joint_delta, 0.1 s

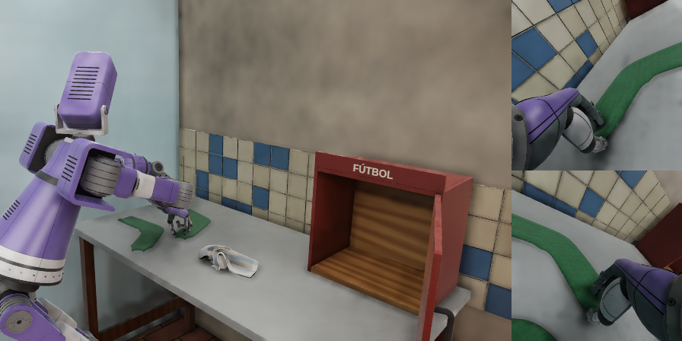R joints 96 -5 -98 78 -146 99 -63, 503 100 16, 5 -2 -100, 86 -51 5, 26, tips 15 23 124, 24 64 125, 6 64 125, -10 40 66. L joints 91 42 -68 40 105 -47 -50, 660 362 16, 4 -2 -100, -86 51 -5, 23, tips 15 -24 125, 24 -62 126, 6 -62 125, -10 -40 66. Torso joints 418. Base. Camera -400 -1351 695, 65 72 -23, 75 -67 3

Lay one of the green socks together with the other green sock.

R500500497490498493495481t500506500i500495500m500496500r500500499 L501484505476504500484488t500492499i500506500m500505500r500500500 B500500500
